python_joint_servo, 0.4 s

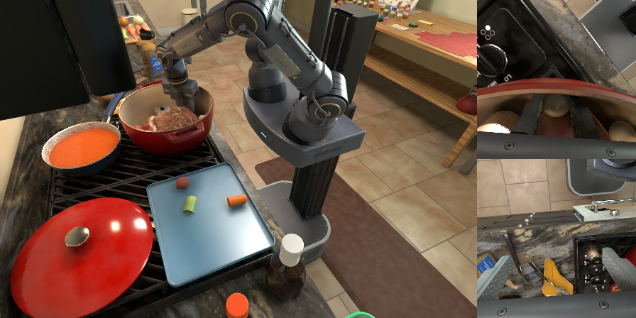R joints -4 -19 -6 98 -22 99 -6, 266 -346 302, 0 0 -100, 0 100 0, 110. L joints -28 51 14 86 -20 59 97, 416 -99 46, -12 -13 -98, -71 71 -1, 32. Torso joints 588. Base. Camera 575 742 575, -29 -67 -68, -92 40 0
right.servo_j([-0.063, -0.324, -0.102, 1.709, -0.386, 1.727, -0.100])
right.gripper.move(0.110)
left.servo_j([-0.493, 0.890, 0.247, 1.508, -0.344, 1.023, 1.695])
left.gripper.move(0.032)
torso.move(0.588)
base.move(0.000, 0.000, 0.000)

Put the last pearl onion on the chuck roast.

left.servo_j([-0.492, 0.888, 0.244, 1.511, -0.347, 1.026, 1.694])
left.gripper.move(0.046)
